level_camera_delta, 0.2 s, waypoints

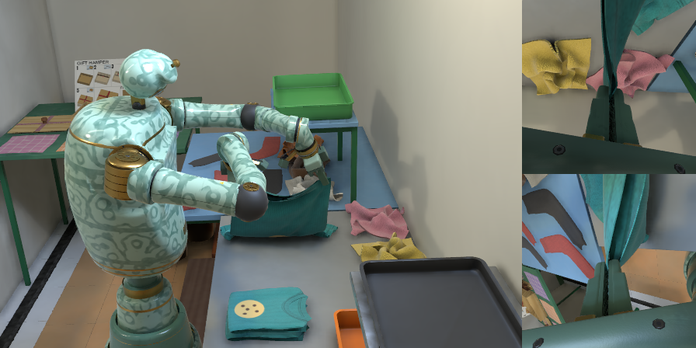R -108 780 1739, 0 80 60, 0 60 -80, 2. L 159 784 1735, 40 89 23, -4 -24 97, 3. Base. Camera 1027, -2 40 92, 100 5 0

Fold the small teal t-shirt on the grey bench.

R500511489498500500502 L500511488498501499503 B500500500
